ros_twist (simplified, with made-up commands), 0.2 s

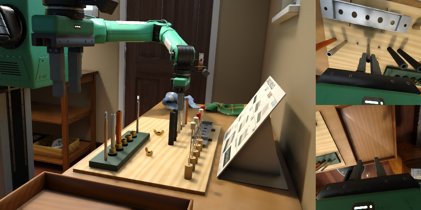R 485 -476 294, 0 0 -100, -6 -100 0, 34. L 562 194 123, 0 1 -100, 1 -100 -1, 12. Base. Camera 778 -922 387, -26 94 -22, 96 28 4

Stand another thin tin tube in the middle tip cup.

right_twist: {linear: {x: 0.000, y: 0.000, z: 0.000}, angular: {x: 0.00, y: 0.00, z: 0.00}}
right_gripper: {position: 0.034}
left_twist: {linear: {x: -0.010, y: -0.013, z: 0.159}, angular: {x: 0.00, y: 0.00, z: 0.00}}
left_gripper: {position: 0.000}
cmd_vel: {linear: {x: 0.000, y: 0.000}, angular: {z: 0.00}}
